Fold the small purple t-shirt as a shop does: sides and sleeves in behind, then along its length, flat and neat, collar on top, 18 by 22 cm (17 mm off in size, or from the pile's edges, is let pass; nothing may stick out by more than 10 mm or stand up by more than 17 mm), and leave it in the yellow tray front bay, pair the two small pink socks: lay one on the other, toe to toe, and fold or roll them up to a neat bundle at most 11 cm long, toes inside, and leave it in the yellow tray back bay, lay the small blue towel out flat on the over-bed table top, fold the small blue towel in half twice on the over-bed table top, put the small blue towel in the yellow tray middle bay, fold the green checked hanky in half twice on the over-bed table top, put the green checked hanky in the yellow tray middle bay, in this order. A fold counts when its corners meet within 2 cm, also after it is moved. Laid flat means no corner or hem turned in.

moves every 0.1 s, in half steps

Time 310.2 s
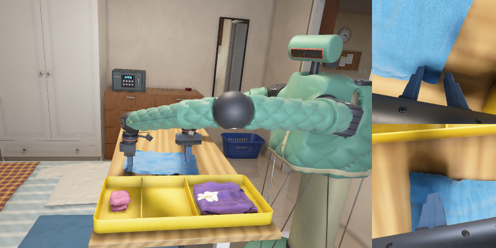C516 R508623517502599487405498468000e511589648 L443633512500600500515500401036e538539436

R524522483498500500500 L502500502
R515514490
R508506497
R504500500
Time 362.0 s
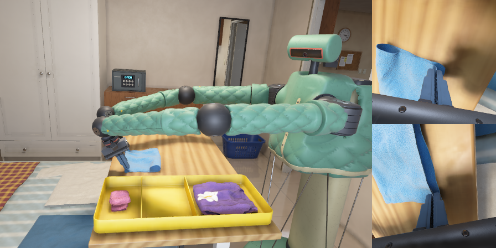C516 R426633567546588508413547484002e504564636 L440633514546588508413547485002e528553459

R504496498498500500517 L504498498500500500517
R504496498498502500500 L504496498498500500500
R502492500 L502494500
R500488498 L500490500
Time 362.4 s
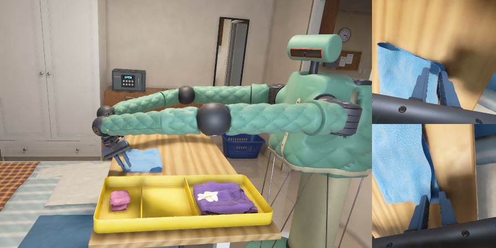C516 R426633567546588507413547485019e504564637 L439633514546588507413547484019e528553459

R498484498 L500486498
R498480496 L498480496
R496474497499500506500 L496474497499500506500
R494472499498500512500 L494470497498500512500
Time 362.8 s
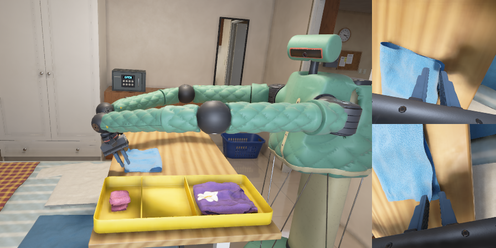C516 R424629567544590506412544484019e504562637 L438629514544590507412544484019e528551459

R494468501497500521500 L494468497497500521500e502480500
R496466499496500529500 L496468499496500529500e508472483
R500468498496500535500 L500468496494500535500e512466470
R502474498494500535500 L502472498496500535500
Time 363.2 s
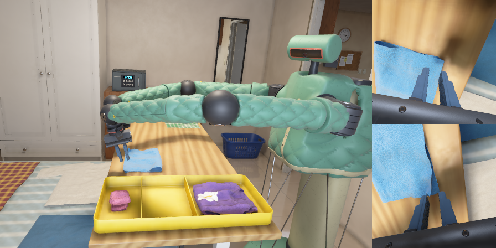C516 R424623567523597504404523483019e506556647 L437623514523597503404523483019e532541450

R504478500494500535500e509486539 L504478498496500535500
R506486499494500531500e508492533 L506488499496500531500
R504492498495500523500 L504492500497500525500
R502494498496500517500 L502496500498500516500
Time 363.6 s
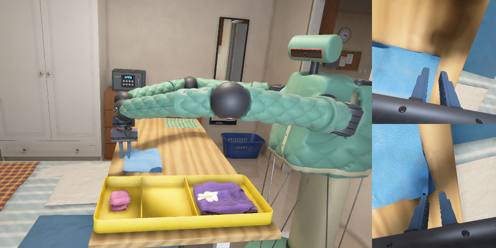C516 R424620567502600500402502483019e509552659 L437620514502600500402502482019e536533441

L502496500499500508500
hold
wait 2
R504496500
L504496498
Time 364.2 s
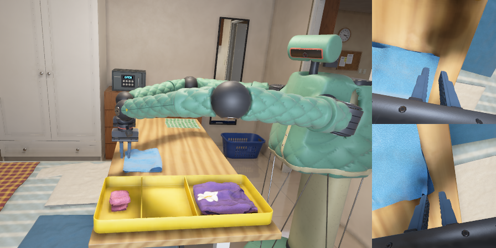C516 R424620567500600499402500483019e510552661 L437620514500600500402500482019e537532440

R504496501
L503498496
hold
hold
